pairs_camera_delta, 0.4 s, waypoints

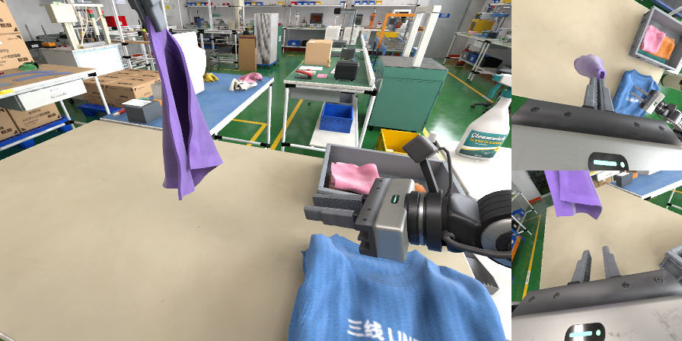R 95 56 363, -77 0 64, 57 -46 68, 22. L -136 -200 313, 16 62 76, 97 5 -25, 3. Base. Head 20 34. Camera 447, 0 -82 -57

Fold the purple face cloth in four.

R: position x=-7 y=+0 z=+3 rotation rx=+0.0 ry=+0.1 rz=+0.0 | L: position x=+20 y=+0 z=-8 rotation rx=-0.5 ry=+1.7 rz=-0.2 grip=-3 | base forward=+0 left=+0 turn_left=+0.0
